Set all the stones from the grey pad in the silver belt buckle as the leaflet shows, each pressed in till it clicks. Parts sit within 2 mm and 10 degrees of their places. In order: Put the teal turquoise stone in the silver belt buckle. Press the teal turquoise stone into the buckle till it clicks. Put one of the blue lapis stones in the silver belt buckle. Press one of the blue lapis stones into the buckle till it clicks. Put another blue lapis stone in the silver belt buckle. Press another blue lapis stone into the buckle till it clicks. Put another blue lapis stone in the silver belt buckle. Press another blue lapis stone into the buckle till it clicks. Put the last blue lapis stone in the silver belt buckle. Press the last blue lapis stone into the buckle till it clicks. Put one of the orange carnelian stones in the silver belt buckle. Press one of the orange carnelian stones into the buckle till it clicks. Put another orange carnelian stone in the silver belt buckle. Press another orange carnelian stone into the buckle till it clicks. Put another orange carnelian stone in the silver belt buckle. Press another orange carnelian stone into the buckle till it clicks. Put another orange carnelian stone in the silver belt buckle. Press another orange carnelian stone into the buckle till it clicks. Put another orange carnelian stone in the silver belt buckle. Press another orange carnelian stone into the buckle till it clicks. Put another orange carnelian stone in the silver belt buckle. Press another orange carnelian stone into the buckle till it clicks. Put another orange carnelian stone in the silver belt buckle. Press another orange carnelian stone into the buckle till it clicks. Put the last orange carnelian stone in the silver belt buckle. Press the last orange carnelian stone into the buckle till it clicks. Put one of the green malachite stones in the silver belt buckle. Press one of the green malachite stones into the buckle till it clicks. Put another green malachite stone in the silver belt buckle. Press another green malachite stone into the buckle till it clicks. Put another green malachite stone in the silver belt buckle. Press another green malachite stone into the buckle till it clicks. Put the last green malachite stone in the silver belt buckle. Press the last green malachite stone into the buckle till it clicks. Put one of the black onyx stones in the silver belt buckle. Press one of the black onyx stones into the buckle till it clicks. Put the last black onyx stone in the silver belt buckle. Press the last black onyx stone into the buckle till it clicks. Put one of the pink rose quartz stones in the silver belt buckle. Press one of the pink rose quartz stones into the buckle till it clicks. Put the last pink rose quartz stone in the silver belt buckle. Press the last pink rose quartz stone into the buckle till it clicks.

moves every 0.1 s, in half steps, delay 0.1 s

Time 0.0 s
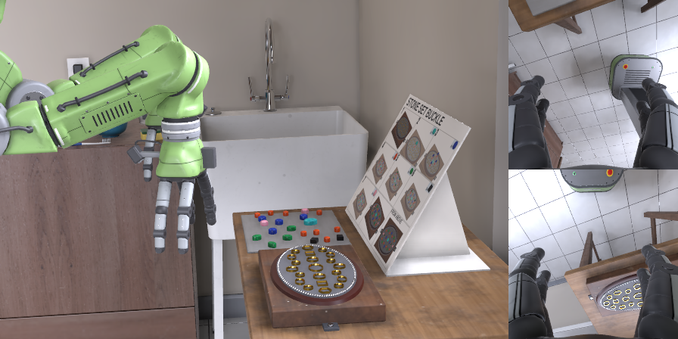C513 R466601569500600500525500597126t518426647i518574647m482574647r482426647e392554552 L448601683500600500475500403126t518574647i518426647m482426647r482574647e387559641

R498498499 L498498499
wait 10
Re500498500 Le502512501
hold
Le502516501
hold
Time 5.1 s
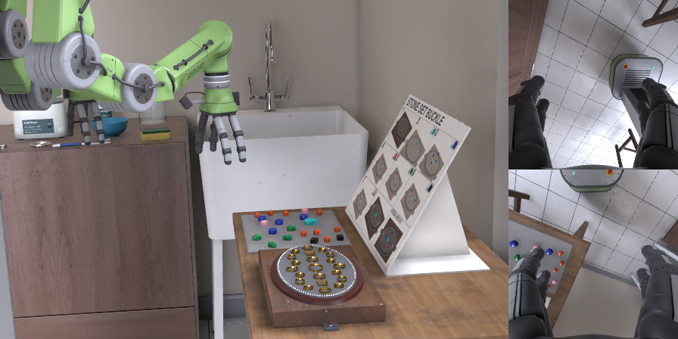C513 R475604720500600500453500588126t518426647i518574647m482574647r482426647e432556657 L384604791500600500547500412126t518574647i518426647m482426647r482574647e368563719

R500550497e500548500 L500548497e500548500
R500552497e500550500 L500552497e500550500
R500546497e500548500 L500546497e500548500
R498532499e502540501 L500532497e500540503
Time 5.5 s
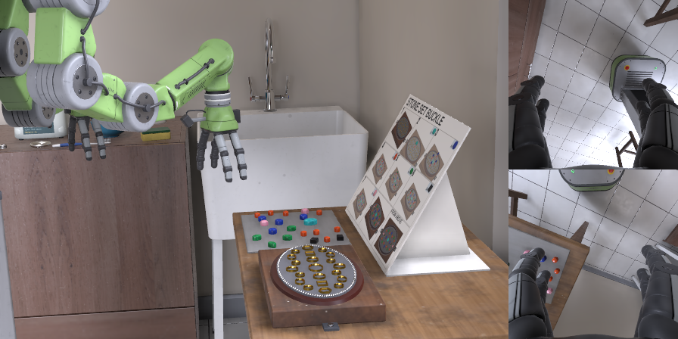C513 R475614720500600500453500588126t518426647i518574647m482574647r482426647e432566657 L384614792500600500547500412126t518574647i518426647m482426647r482574647e368573719

hold
L498502499
R498498496
hold
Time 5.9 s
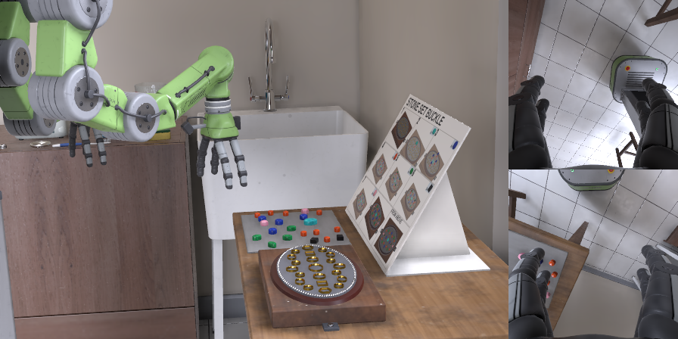C513 R474616720500600500453500588126t518426647i518574647m482574647r482426647e432569657 L384616792500600500547500412126t518574647i518426647m482426647r482574647e368576719

R500500497
Rt500503500i500498500m500498500r500503500
R504498495500498500500t500508500i500492500m500492500r500508500
R508498491499496502500t500512500i500488500m500488500r500512500
R511496486499496504500t500510500i500489500m500489500r500511500
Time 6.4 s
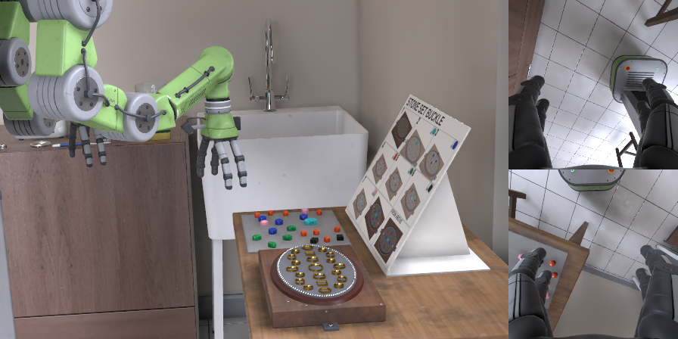C513 R475616719500600500452500588119t518432647i518568647m482568647r482433647e433569657 L384616792500600500547500412126t518574647i518426647m482426647r482574647e368576719

R517494483499494504500t500508500i500489500m500489500r500511500
R522492479498492506500t500505500i500489500m500489500r500511500
R527492476495490506500t500505500i500489500m500489500r500511500
R529492474495488506500t500506500i500489500m500489500r500511500
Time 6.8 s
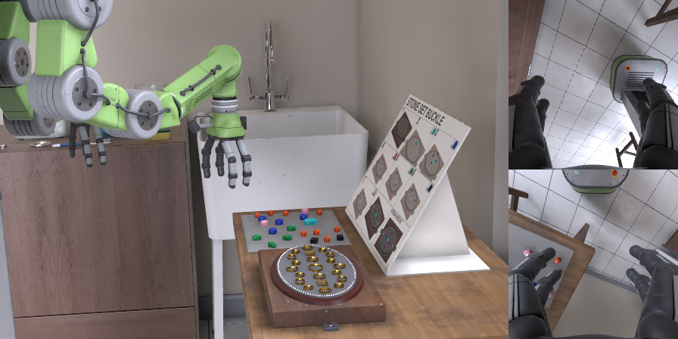C513 R479615716496600498448500585094t518443647i518553647m482553647r482447647e436566657 L384616792500600500547500412126t518574647i518426647m482426647r482574647e368576719

R527492473495488506500t500507499i500489495m500489495r500511495
R527494473495490506500t500508500i500489491m500489491r500511491
R527494476495490506500t500509499i500488485m500488485r500512485
R529494474495490506500t500509495i500489488m500489488r500511488
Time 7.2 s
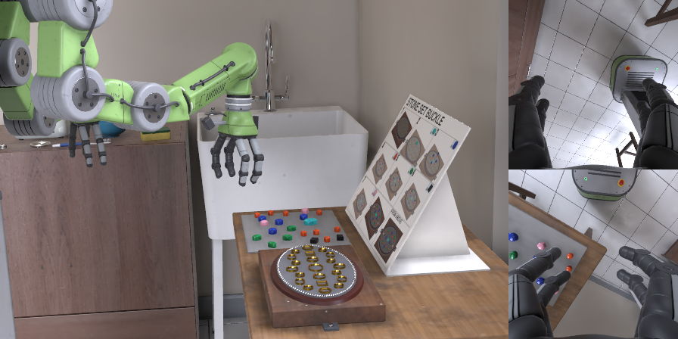C513 R485614711492599494441500581070t518452647i518538640m482538640r482462640e440563658 L384616792500600500547500412126t518574647i518426647m482426647r482574647e368576719

R527494473495488506500t500509492i500489493m500489493r500510493
R529496474495488506500t500509489i500491498m500491498r500509498
R529498474495488506500t500511488i500496499m500496499r500504499
R529498474493490505500t500510492i500496499m500496499r500504499
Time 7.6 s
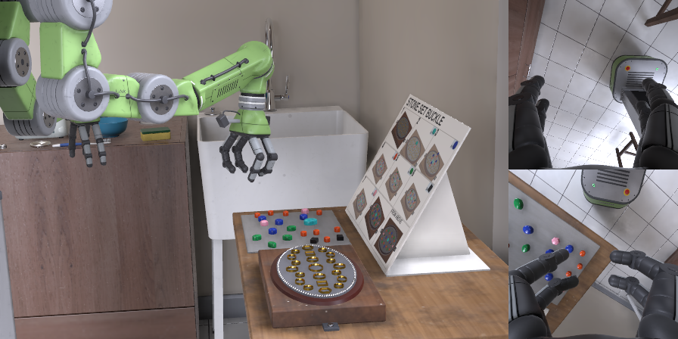C513 R491613706487599490435500576044t518465636i518525631m482525631r482475631e444559659 L384616792500600500547500412126t518574647i518426647m482426647r482574647e368576719

R529498474495490503500t500508497i500498500m500498500r500502500
R526500475496490505500t500506499
R526502475495490506500t500495503i500497499m500497499r500502499
R529502474493488505500t500502500i500499500m500499500r500501500
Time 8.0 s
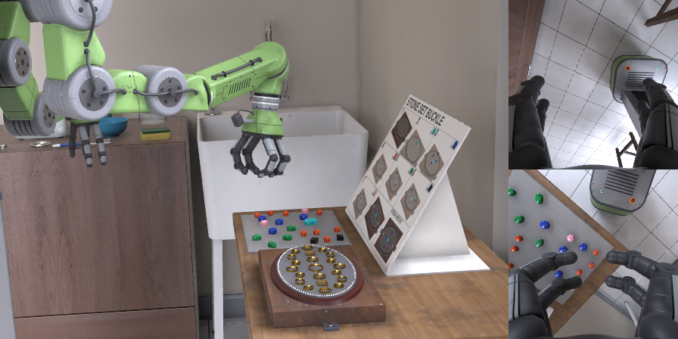C513 R497613701484598485429499571032t518475631i518523631m482523631r482477631e449556660 L384616792500600500547500412126t518574647i518426647m482426647r482574647e368576719

R529502474493488505500t500503499
R527504476493490505500i500501500m500501500r500499500
R527504476493490505500i500501500m500501500
R529506474495488503500
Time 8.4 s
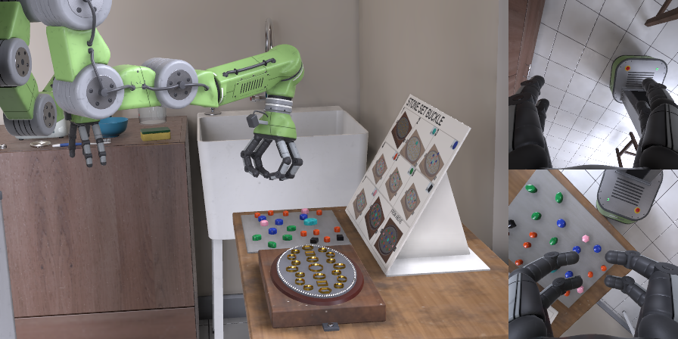C513 R503614696481596479424499565029t518477631i518522630m482522630r482477630e454552661 L384616792500600500547500412126t518574647i518426647m482426647r482574647e368576719

R529506474495488503500
R529508474495490503500
R527508476495490503500
R529510474492488504500
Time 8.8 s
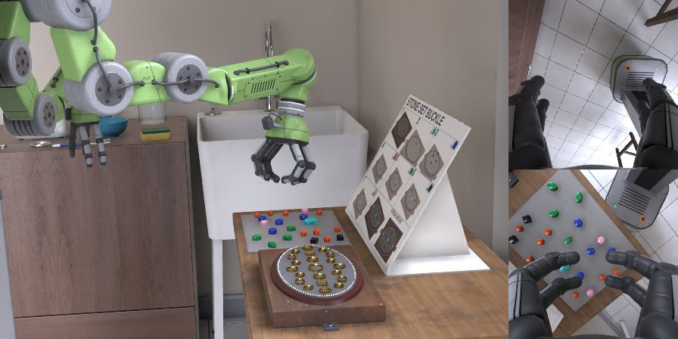C513 R509616691480594474419499559030t518477630i518523630m482523630r482477630e459551662 L384616792500600500547500412126t518574647i518426647m482426647r482574647e368576719

R527508476492488504500e525498507
R527510476493490502500
R527510476495490503500
R525508479495490503500e522504505 Le502498501
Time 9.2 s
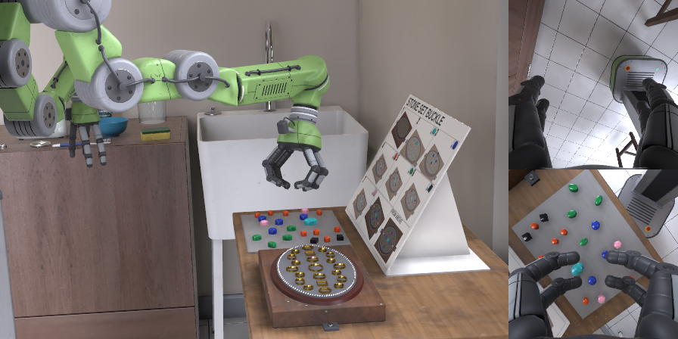C513 R515618686480592467415500552030t518477630i518523630m482523630r482477630e465550664 L384616792500600500547500412126t518574647i518426647m482426647r482574647e368576719

R518508481496492502500
R514506486497494500500
R512502489497496500500
hold
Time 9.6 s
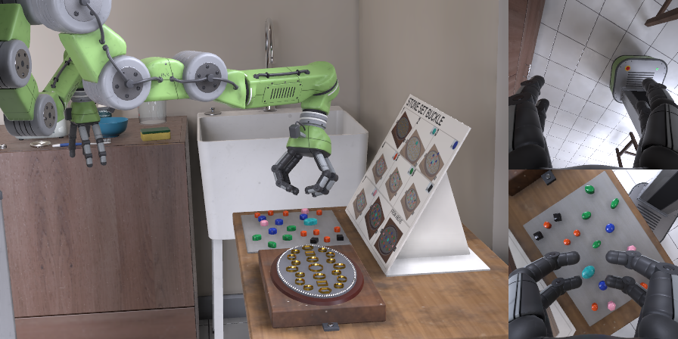C513 R519619682480591463412499548030t518477630i518523630m482523630r482477630e468551664 L384616791500600500547500412126t518574647i518426647m482426647r482574647e368576719

hold
hold
hold
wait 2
R498498496
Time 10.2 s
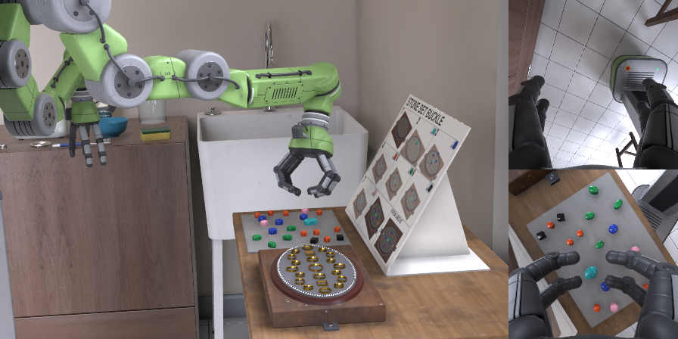C513 R519620682480591463412500547030t518477630i518523630m482523630r482477630e468551664 L384616791500600500547500412126t518574647i518426647m482426647r482574647e368576719

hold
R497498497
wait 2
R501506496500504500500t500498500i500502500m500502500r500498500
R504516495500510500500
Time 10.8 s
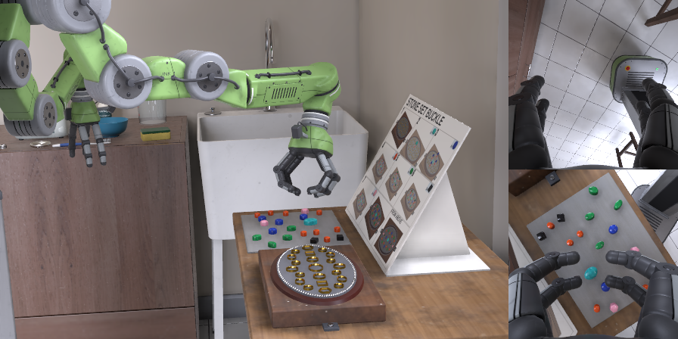C513 R519620682480591463412500547030t518477630i518523630m482523630r482477630e468551664 L384616792500600500547500412126t518574647i518426647m482426647r482574647e368576719

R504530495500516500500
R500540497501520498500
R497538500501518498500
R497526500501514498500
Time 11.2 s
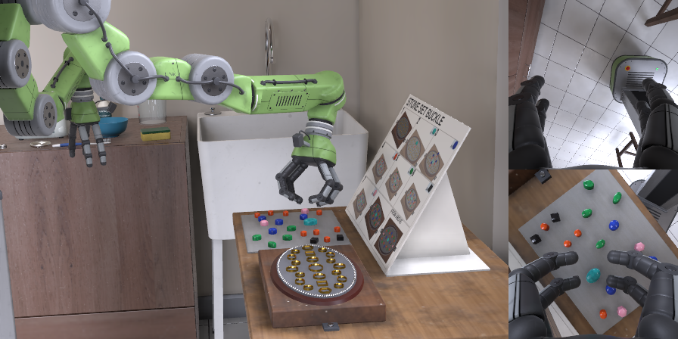C513 R520627681475590465418500558033t518475630i518525630m482525630r482475630e470554664 L384616792500600500547500412126t518574647i518426647m482426647r482574647e368576719

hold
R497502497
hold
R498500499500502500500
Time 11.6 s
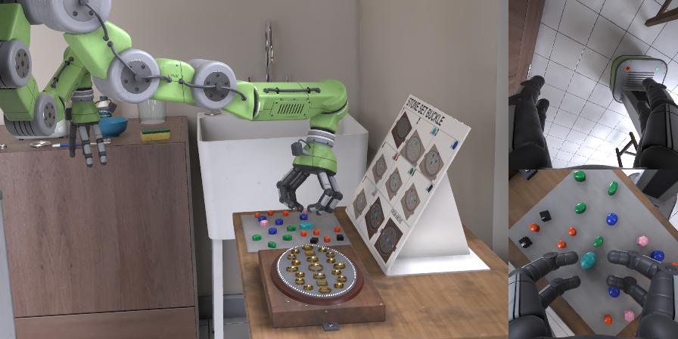C513 R519629682474591467421500561033t518475630i518525630m482525630r482475630e471555664 L384616791500600500547500412126t518574647i518426647m482426647r482574647e368576719

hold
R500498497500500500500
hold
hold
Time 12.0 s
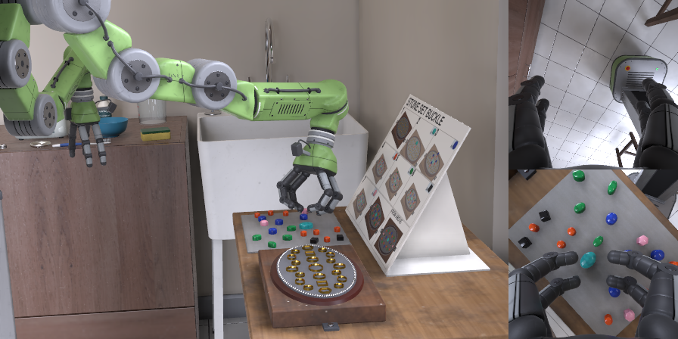C513 R520629682474591467421500562033t518475630i518525630m482525630r482475630e471555664 L384616792500600500547500412126t518574647i518426647m482426647r482574647e368576719

R491498485500502500500
R487498471500504500500
R485500465500504500500
R485500467500504500500
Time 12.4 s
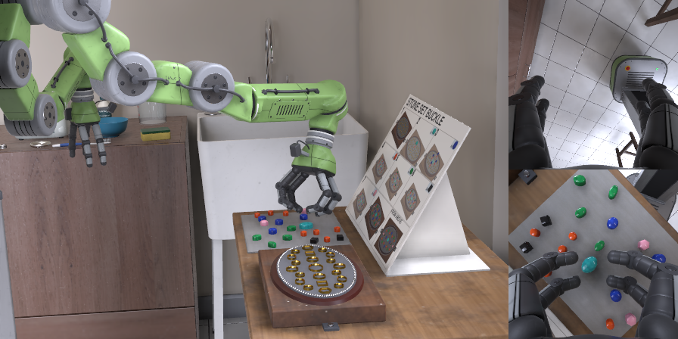C513 R518629678473591467422500563033t518475630i518525630m482525630r482475630e468557661 L384616792500600500547500412126t518574647i518426647m482426647r482574647e368576719

R488500480
hold
R498498499
hold
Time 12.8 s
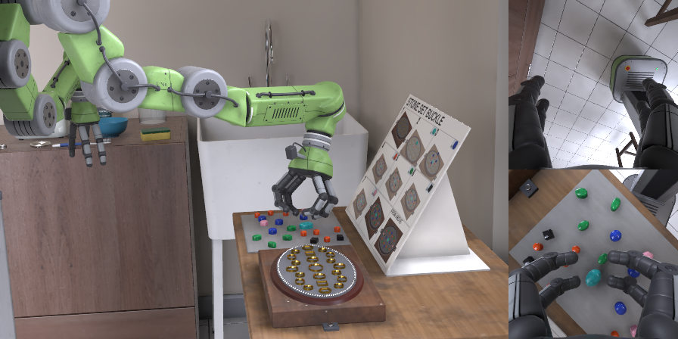C513 R516629675473591468423500564033t518475630i518525630m482525630r482475630e467558659 L384616791500600500547500412126t518574647i518426647m482426647r482574647e368576719

R498500499
R500514497500496500500
R500526497500492500500
R500526497
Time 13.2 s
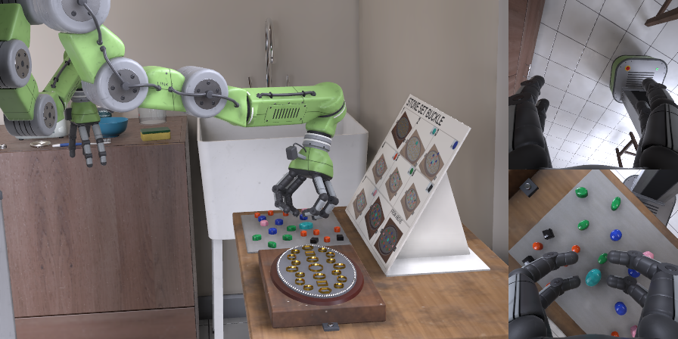C513 R517631675473590467422500563034t518475630i518525630m482525630r482475630e467559659 L384616791500600500547500412126t518574647i518426647m482426647r482574647e368576719

R500518500501496498500
R498510499
hold
hold
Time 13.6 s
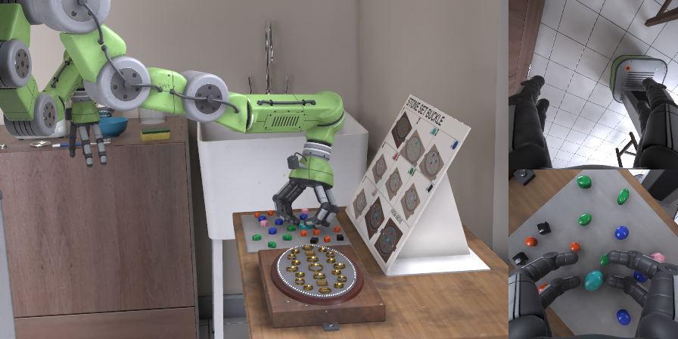C513 R517635675474591466420500560034t518475630i518525630m482525630r482475630e467561660 L384616792500600500547500412126t518574647i518426647m482426647r482574647e368576719

hold
R500502497
R500504497
hold
R498502499m500500501r500500501
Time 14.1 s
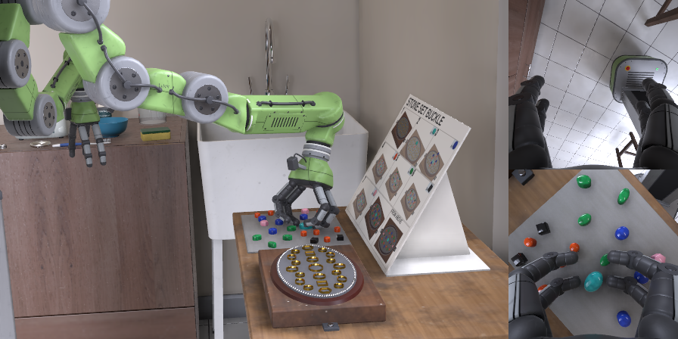C513 R517635675475591467420500561034t518475630i518525630m482525630r482475630e467561659 L384616791500600500547500412126t518574647i518426647m482426647r482574647e368576719

hold
hold
Rt500505500i500495500m500496501r500504501
hold
Rt500504500i500495500m500495500r500505500
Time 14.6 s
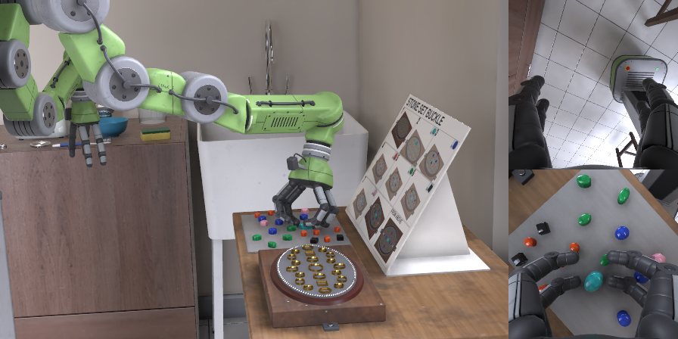C513 R517635675475591467420500561027t518479630i518522630m482523630r482477630e467561659 L384616791500600500547500412126t518574647i518426647m482426647r482574647e368576719

Rt500503500i500496500m500495500r500505500
hold
Rt500502500
Rt500499499i500498499m500498499r500502499
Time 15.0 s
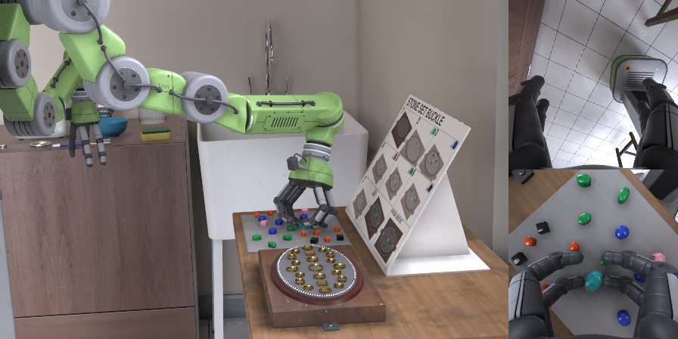C513 R517635675475591467420500561020t518481630i518518630m482519630r482481630e467561659 L384616792500600500547500412126t518574647i518426647m482426647r482574647e368576719

Rt500502498i500492497m500492497r500508497
Rt500506496i500487493m500487493r500513493
Rm500487494r500513494
R500496497t500503498i500495497m500489495r500511495
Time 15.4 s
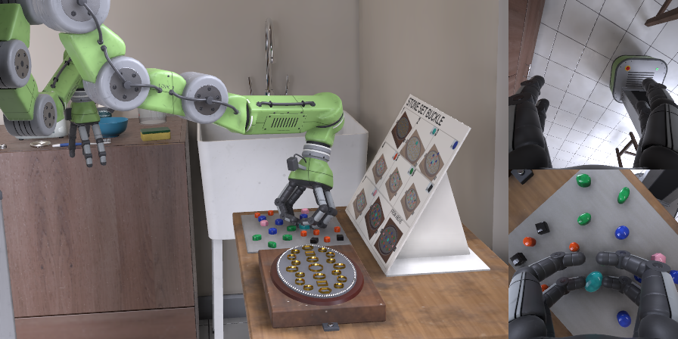C513 R517635675475591467420500561004t518486627i518507625m482518629r482483629e467561659 L384616792500600500547500412126t518574647i518426647m482426647r482574647e368576719

R500486497t500496504i500510506m500499502r500500502
R499470492500496500500
R498454483500488500500t500497503r500500502
R499442463500478500500
